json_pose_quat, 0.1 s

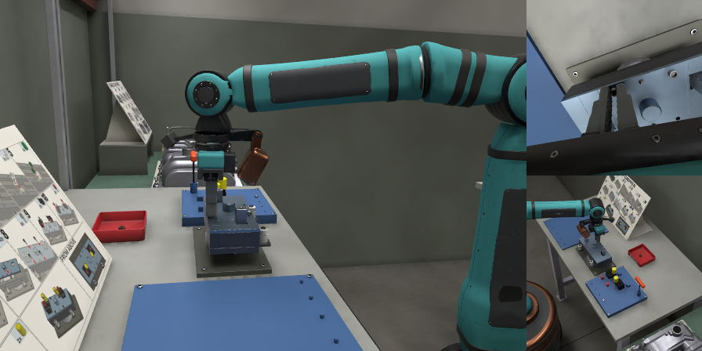R 603 -21 984, 0 0 -100, 15 -99 0, 8. Camera 450 753 1241, 7 -97 -23, -100 -8 3
{"arm": {"position": [0.603, -0.021, 0.984], "rotation": [0.002, 0.997, 0.076, 0.001], "gripper": 0.008}}

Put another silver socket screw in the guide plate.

{"arm": {"position": [0.603, -0.020, 0.984], "rotation": [0.000, 0.998, 0.066, 0.001], "gripper": 0.000}}
